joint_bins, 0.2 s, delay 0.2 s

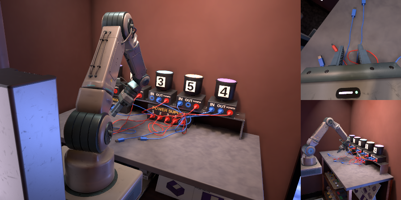R joints -15 35 -7 104 -141 -68 38, 477 191 100, -38 47 -80, 79 61 -1, 35. Torso joints 511. Base. Camera -385 -375 502, 88 37 -30, 41 -91 6

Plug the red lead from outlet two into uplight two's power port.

126 128 129 138 114 132 109 80 128 128 128 128
